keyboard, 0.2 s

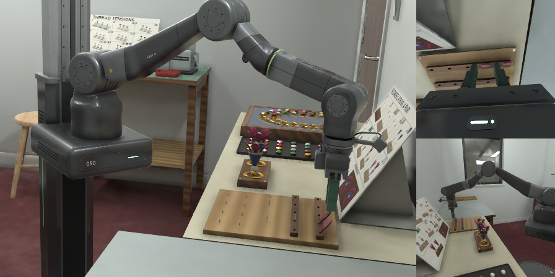R 298 473 1225, 0 100 0, -16 0 -99, 33. Base. Camera 538, 2 27 96, 100 -6 0

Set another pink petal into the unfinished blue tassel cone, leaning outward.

> f15
